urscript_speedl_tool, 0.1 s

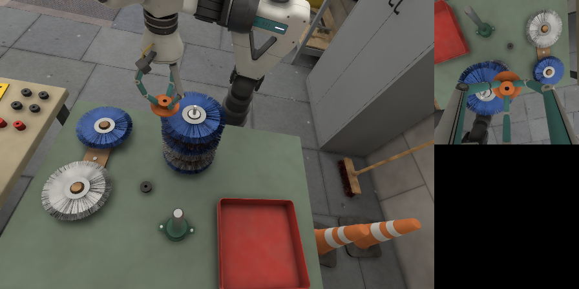R -61 448 401, 0 100 0, -69 0 73, 29, tips 0 -21 199, 18 11 199, -18 10 199. Base. Camera 782, 15 84 52, 99 -17 0

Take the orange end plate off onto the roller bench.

speedl(in_tool([0.136, 0.083, 0.175, 0.00, 0.00, 0.00]), a=5)
rq_move(234)
set_thumb([0.000, 0.000, 0.000])
set_index([0.000, 0.000, 0.000])
set_middle([0.000, 0.000, 0.000])
set_base([0.000, 0.000, 0.00])
